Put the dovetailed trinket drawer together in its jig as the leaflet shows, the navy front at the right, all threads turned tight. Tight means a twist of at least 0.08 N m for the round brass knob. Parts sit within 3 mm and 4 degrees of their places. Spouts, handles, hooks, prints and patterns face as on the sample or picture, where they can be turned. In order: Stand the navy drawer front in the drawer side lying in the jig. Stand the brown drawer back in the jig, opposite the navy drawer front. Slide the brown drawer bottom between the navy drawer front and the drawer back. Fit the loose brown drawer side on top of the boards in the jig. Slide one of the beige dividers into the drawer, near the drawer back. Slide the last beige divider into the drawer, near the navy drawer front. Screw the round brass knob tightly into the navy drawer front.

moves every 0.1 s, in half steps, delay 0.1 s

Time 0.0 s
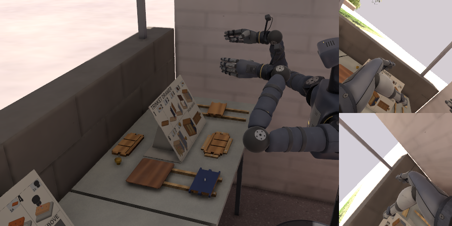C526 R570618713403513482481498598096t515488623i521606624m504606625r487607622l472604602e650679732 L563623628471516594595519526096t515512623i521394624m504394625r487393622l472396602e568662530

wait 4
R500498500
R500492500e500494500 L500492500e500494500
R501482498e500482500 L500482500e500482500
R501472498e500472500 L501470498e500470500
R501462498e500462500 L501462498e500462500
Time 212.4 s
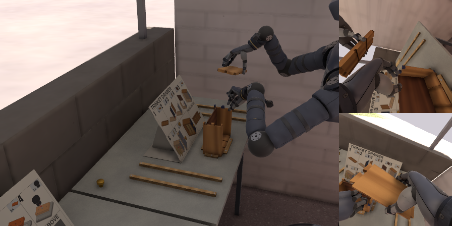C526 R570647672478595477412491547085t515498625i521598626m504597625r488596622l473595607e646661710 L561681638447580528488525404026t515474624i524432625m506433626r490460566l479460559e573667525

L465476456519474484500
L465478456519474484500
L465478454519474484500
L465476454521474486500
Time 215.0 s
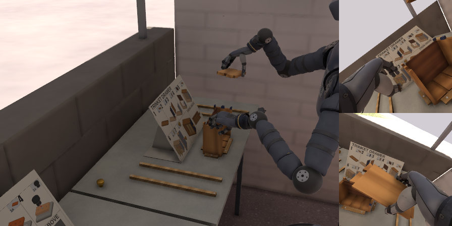C526 R567654667481596479411492544085t515498625i521598626m504597625r488596622l473595607e643663706 L542689598460585535569553451026t515474624i524432625m506433626r490460566l479460559e604681495

R460564437510494490500
R463564440509494492500
R464564441509492492500
R464564441509492492500
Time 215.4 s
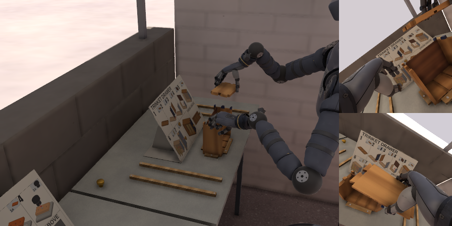C526 R559667655488598484408495540085t515498625i521598626m504597625r488596622l473595607e637666700 L542689598460585535569553451026t515474624i524432625m506433626r490460566l479460559e604681495

R463564440509492492500
R461564438509492492500
R465560444509494492500
R480540467505496496500
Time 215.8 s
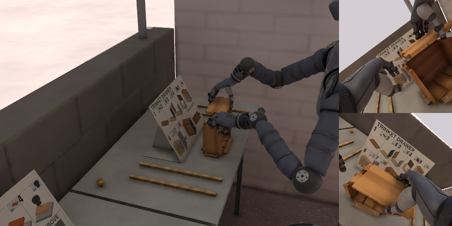C526 R551681642496600491406500534085t515498625i521598626m504597625r488596622l473595607e629669690 L542689598460585535569553451026t515474624i524432625m506433626r490460566l479460559e604681495

R494518491
R502506501500500500500
R503502502
hold
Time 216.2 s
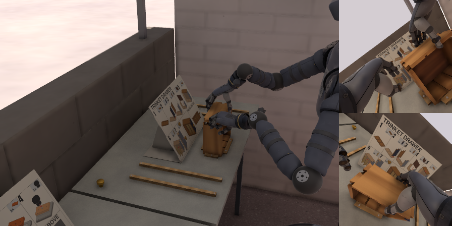C526 R549686639498600493405500533085t515498625i521598626m504597625r488596622l473595607e627671686 L542689598460585535569553451026t515474624i524432625m506433626r490460566l479460559e604681495

hold
hold
hold
hold
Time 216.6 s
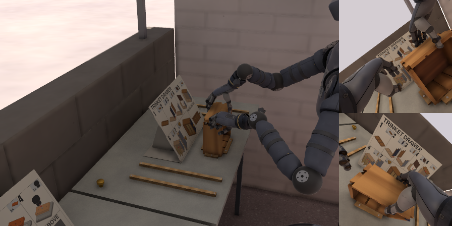C526 R549686639498600493405500533085t515498625i521598626m504597625r488596622l473595607e628671686 L542689598460585535569553451026t515474624i524432625m506433626r490460566l479460559e604681495

hold
hold
R500502500
R500506500
R500508500
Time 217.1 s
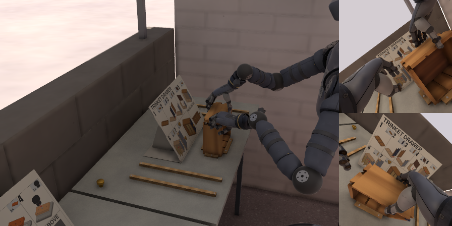C526 R549686639498600493405500533085t515498625i521598626m504597625r488596622l473595607e628671686 L542689598460585535569553451026t515474624i524432625m506433626r490460566l479460559e604681495

R500508500
R500508500
R501512498
R503518500
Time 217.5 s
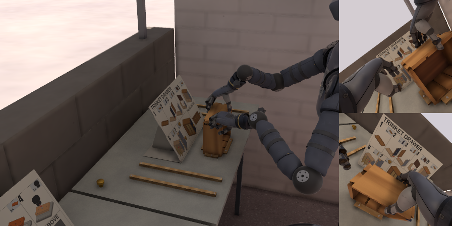C526 R549687639497600493405500532085t515498625i521598626m504597625r488596622l473595607e628671686 L542689598460585535569553451026t515474624i524432625m506433626r490460566l479460559e604681495

R502522501
R500522500
hold
hold
hold
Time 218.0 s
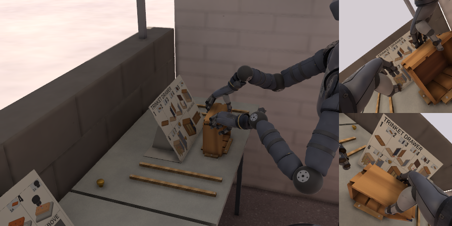C526 R549688639496600493405499532085t515498625i521598626m504597625r488596622l473595607e629672686 L542689598460584536569553451026t515474624i524432625m506433626r490460566l479460559e604681495

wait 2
R500510500t500518501i500493501m500494500r500496500l500499500e504498505
R500502500500500500500t499500500i500499500m500499500r500500501l500501500e501496506
Rt500498500i500501500m500501500r500501500l500502499
R500502500t500498500i500503500m500503500r500503500l500504498
